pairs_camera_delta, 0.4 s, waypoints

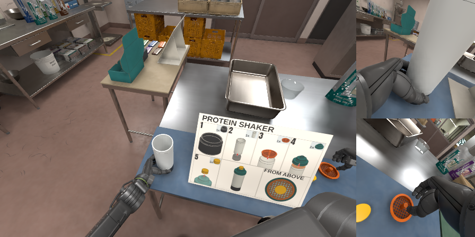R 646 183 638, 0 68 74, 37 -68 63, 27, tips 12 19 105, 18 59 105, 3 59 106, -11 59 102, -23 61 92. L -59 193 676, 76 4 64, 48 64 -60, 65, tips 13 -1 105, 18 -78 106, 4 -80 105, -10 -77 102, -23 -76 91. Base. Camera 662, 0 -68 -73

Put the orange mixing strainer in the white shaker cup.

R: position x=+0 y=+12 z=+11 grip=+1 thumb thumb_x=+0 thumb_y=+1 thumb_z=+0 index index_x=+0 index_y=+0 index_z=+0 middle middle_x=+0 middle_y=+0 middle_z=+0 little little_x=+0 little_y=+0 little_z=+0 | L: position x=+0 y=+2 z=+2 rotation rx=-0.1 ry=-0.1 rz=+0.1 grip=-15 thumb thumb_x=-3 thumb_y=-36 thumb_z=-5 index index_x=-1 index_y=+19 index_z=+0 middle middle_x=+0 middle_y=+11 middle_z=+0 ring ring_x=+0 ring_y=+5 ring_z=+0 little little_x=+0 little_y=+0 little_z=+0 | base forward=+0 left=+0 turn_left=+0.0
